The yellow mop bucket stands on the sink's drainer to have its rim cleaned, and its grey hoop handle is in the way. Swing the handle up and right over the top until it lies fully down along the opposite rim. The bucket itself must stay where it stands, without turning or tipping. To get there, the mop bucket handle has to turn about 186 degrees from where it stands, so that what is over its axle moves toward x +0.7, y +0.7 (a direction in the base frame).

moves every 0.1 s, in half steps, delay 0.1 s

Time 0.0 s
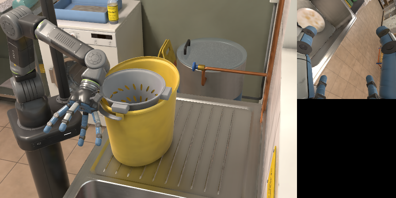C534 R433683471471556422405492530150t500414647i586500647m500586647r414500647e376631569

hold
R494492504t500506500i494500500m500494500r506500500
R481480511502498498500t500512500i489500500m500489500r511500500
R468458524506498496500i489500500m500489500r511500500
R457440539510496497500t500509499i490500499m500490499r510500499
R459422559512496495500t500506500i489500500m500489500r511500500
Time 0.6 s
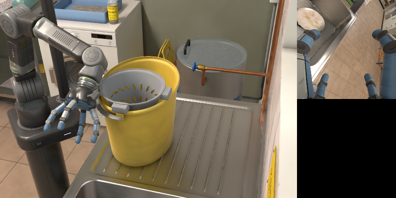C534 R431680472472557423405493529135t500425647i576500647m500576647r424500647e374630572

R466412578512494495500t500505500i489500500m500489500r511500500
R484410595510494495500t500505500i488500500m500488500r512500500
R502414606510494495500t500507500i489500500m500489500r511500500
R519422614508494497500t500508500i489500500m500489500r511500500
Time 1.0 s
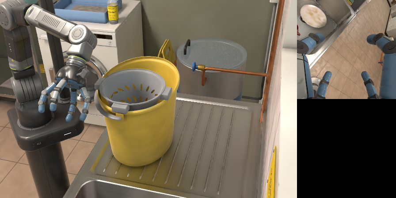C534 R425667484476563426404494526116t500432647i563500647m500563647r437500647e367628586

R529430617508494497500t500508500i488500500m500488500r512500500
R541440620506494496500t500508500i488500500m500488500r512500500
R547448620504494496500t500509500i488500500m500488500r512500500
R553456621502492496500t500509500i488500500m500488500r512500500
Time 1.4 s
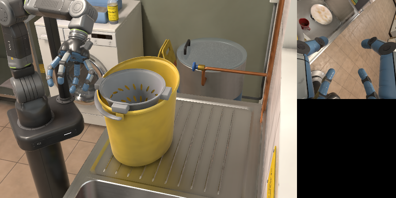C534 R429655503481566428402495522093t500441647i550500647m500550647r450500647e363629594

R556464623500492494500t500510500i488500500m500488500r512500500
R560472623498490494500t500512500i487500500m500487500r513500500
R564480623498490494500t500512500i487500500m500487500r513500500
R565488621496488494500t500512500i489500500m500489500r511500500
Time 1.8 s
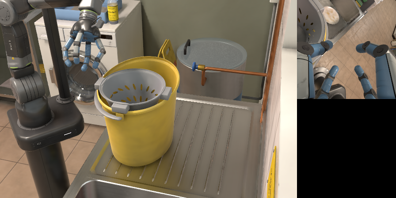C534 R438648524486567427401498517067t500453647i536500647m500536647r464500647e362629595

R567498622495488492500t500512500i494500500m500494500r506500500
R567506622493486491500t500512500i496500500m500496500r504500500
R571514622491484489500t500501500i496500499m500496499r504500499
R571520620489482489500t500507497i487500495m500487495r513500495
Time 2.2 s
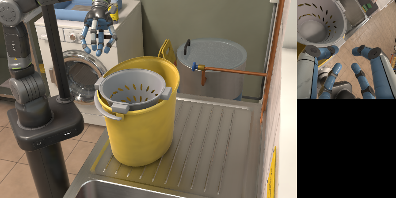C534 R450647544494565424401502510043t500468647i527500647m500527647r473500647e365629594

R571528618489480487500t500503500i499500500m500499500r501500500
R571534614487478485500t500505498i496500498m500496498r504500498
R571542612487476483500t500509497i490500495m500490495r510500495
R574548610485474481500t500501501i504500501m500504501r496500501
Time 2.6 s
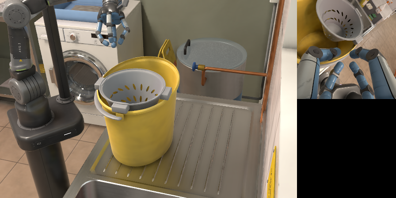C534 R462651564507560420400510498032t500473646i521500645m500521645r479500645e371629589

R574554606484472479500t500500501i501500500m500501500r499500500
R574560598484468475500t500497503i510500504m500510504r490500504e562514477
R575564590482464473500t500499501
R572566576484462473500
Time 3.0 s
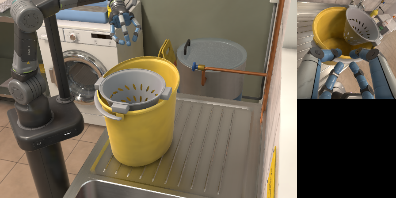C534 R475659582526550418404520482029t500475646i520500645m500520645r480500645e381630584

R569566562484462471500
R563564545484462471500
R560562529486462471500
R551556516488464473500
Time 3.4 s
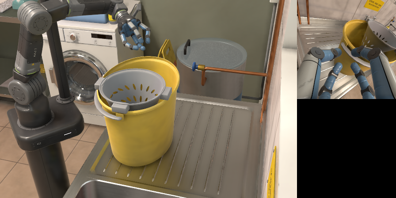C534 R487669593551536422415533460034t500475647i525500646m500525646r475500646e388632582

R544550503490466475500
R532540497492472479500
R525530492493478483500
R514520495497486490500
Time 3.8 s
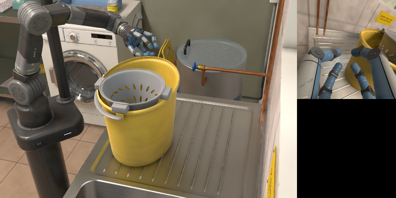C534 R496678595570522432430541442034t500475647i525500646m500525646r475500646e387632582

hold
R502504498
hold
hold
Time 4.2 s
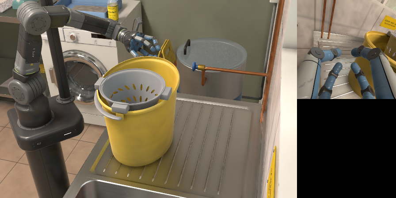C534 R498680595575518436436543437034t500475647i525500646m500525646r475500646e387632581

hold
R493502485498504500500
R484504471498508498500
R476504454496514496500
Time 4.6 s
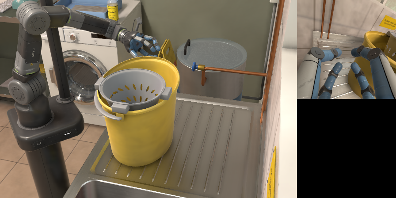C534 R497680594574517435435543438034t500475647i525500646m500525646r475500646e386632581

R472502450496518496500
R474500452496518498500
R479498460498516500500
R480496468498512502500
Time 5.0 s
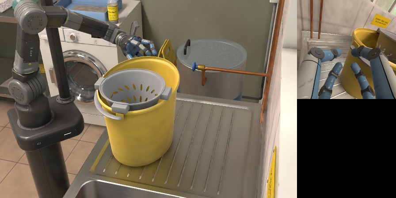C534 R493680586568515428430543443034t500475647i525500646m500525646r475500646e384631582

R482494478496510502500
R483492489494508504500
R484492495493506508500
R486488499491504509500
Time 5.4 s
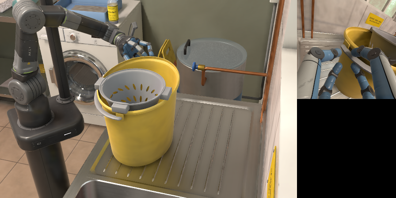C534 R490680582564514424427541446034t500475647i525500646m500525646r475500646e382630583

R490486501491502511500
R494482502489500513500
R494480502487498517500
R496476500486498521500m502500500
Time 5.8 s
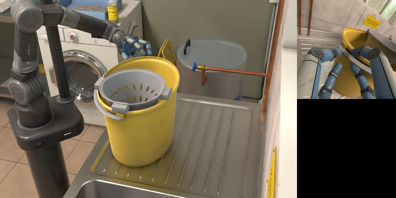C534 R488677582562514423424533445035t500475647i525500646m498525647r475500646e380630584

R496472500484500523500
R500468498486502525500m503500500
R502466496486502527500
R505462492488502531500
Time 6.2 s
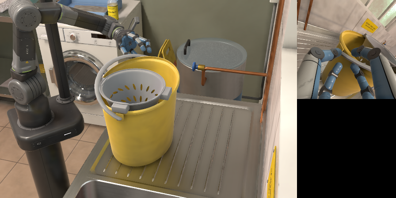C534 R487673582560515422420518442035t500475647i525500646m499525647r475500646e378630585

R505460486489504533500m503500500
R507458483489504537500
R510458479487506539500
R514458475485506541500
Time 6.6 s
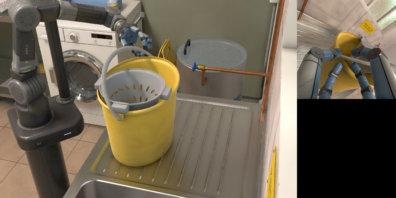C534 R488666580555521419418498443035t500475647i525500646m500525647r475500646e377629586

R518462471483508543500
R521468466481508543500
R523476464477508542500
R525482464477506542500
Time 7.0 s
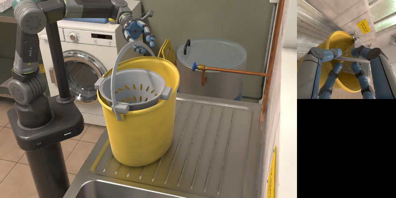C534 R491660574545526415419472449035t500475647i525500646m501525647r475500646e384631582

R529488468477504542500
R534496479480500545500m499500500
R537504489482498545500
R538510497484496545500
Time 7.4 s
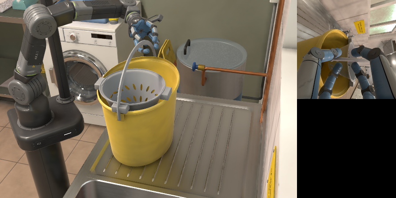C534 R496658569537525411428446455035t500475647i525500646m501525647r475500646e393634578

R536514501482496545500m499500500
R530516504477500540500
R526516506471504536500
R523514508466508529500e550530528
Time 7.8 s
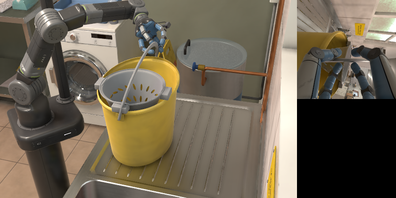C534 R501660570532524408445426462035t500475647i525500646m500525647r475500646e403639578

R522512506462506527500e539524539
R522510504460504527500e527516540
R520512502462500529500e517512535
R520512502463496531500e512508525
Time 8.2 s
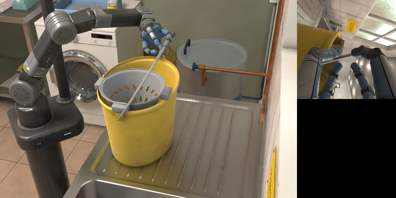C534 R505662570526508404458411481035t500475647i525500646m500525647r475500646e410643583

R518510501465492533500
R516512501467492536500t500501500
R516514501471490536500
R516516503473490538500
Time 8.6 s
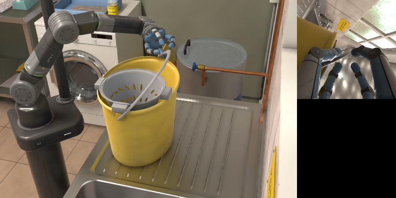C534 R508663570530494405476403499035t500475647i525500646m500525647r475500646e412645586

R516516501473490540500
R514518503475490540500
R512518503477490542500t500501499
R510518503477492542500
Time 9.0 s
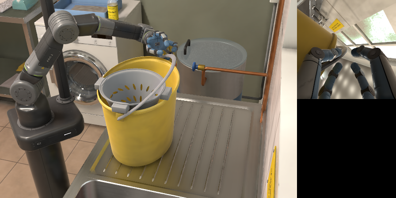C534 R511666571537487408499401513035t500475647i525500646m500525647r475500646e412644586

R510518503477492542500
R510520505479494542500
R510520505479494542500
R510520505481496543500
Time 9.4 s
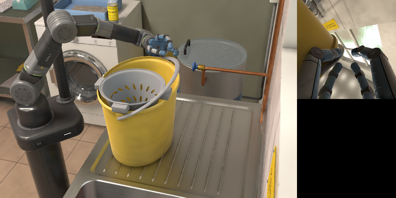C534 R512669572545485412522406527034t500475646i525500646m500525647r475500646e410643586

R508520505480496545500
R506522504480496545500
R504522502480496545500
R502520502483496543500
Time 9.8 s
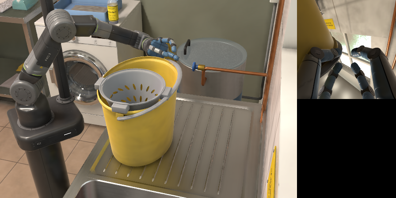C534 R514673572550487415544419538035t500475646i525500646m500525647r475500646e410643586

R502520502485496543500
R502520504487496541500t500501500
R500520504487496541500
R498518506491496539500
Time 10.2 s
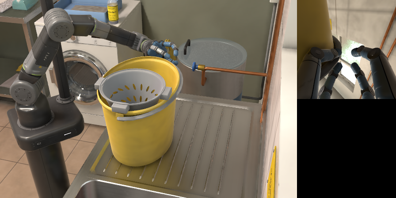C534 R515677573555492417561435546034t500475646i525500646m500525647r475500646e408642586

R498516506495494536500t500502500
R498512506498496526500
Rt500501500
Rt500499500
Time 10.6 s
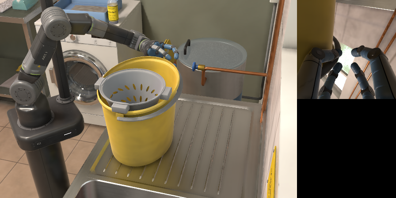C534 R514679574558500419570450550033t500476647i525500646m500525647r475500646e405640586

hold
hold
R506500504504496502500t500494500i505500500m500505500r495500500
R513502511508492505500t500489500i511500500m500511500r489500500
R524502522511488509500t500484500i516500500m500516500r484500500
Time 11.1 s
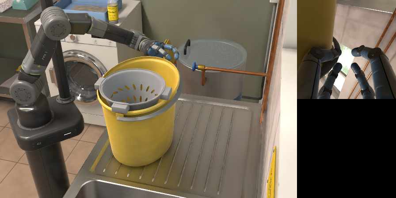C534 R515680574559502419571451550038t500473647i527500646m500527647r473500646e405640586

R536502531515484511500t500486500i515500500m500514500r485500500
R547498538521480516500i510500500r490500500
R555492540527480518500
R557480541530482522500t500499500m500502500
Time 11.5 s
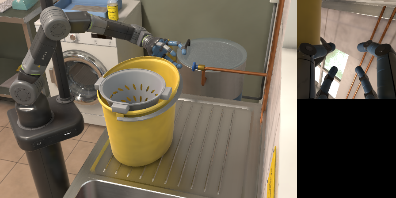C534 R521680579565513425570451552069t500457647i542500647m500542647r458500647e405640585

R555468538532484525500
R553452536532488527500
R549440536530492526500
R543436534526496526500
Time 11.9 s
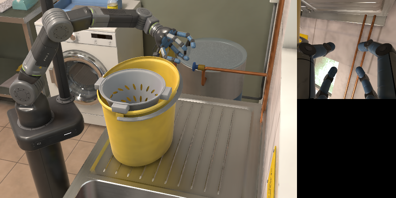C534 R530675586567536435573452549070t500457647i543500647m500543647r457500646e407641584

R534444527520498522500
R521464516513500515500
R511482507
hold
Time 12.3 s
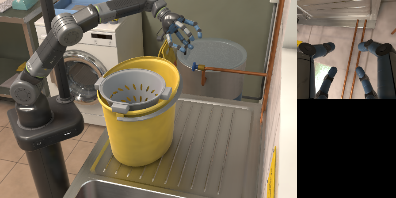C534 R535667591563551441578455544070t500457647i543500647m500543647r457500646e415647586

hold
hold
hold
hold
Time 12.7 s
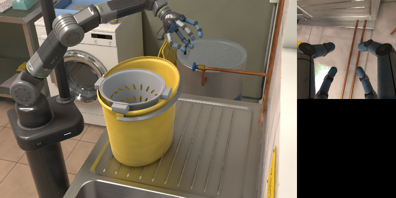C534 R536667591562551441578456544070t500457647i543500647m500543647r457500646e416648587

hold
hold
hold
hold
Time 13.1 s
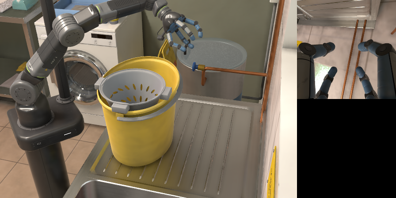C534 R536667591562551441578456544070t500457647i543500647m500543647r457500646e416648587

hold
hold
hold
hold
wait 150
done
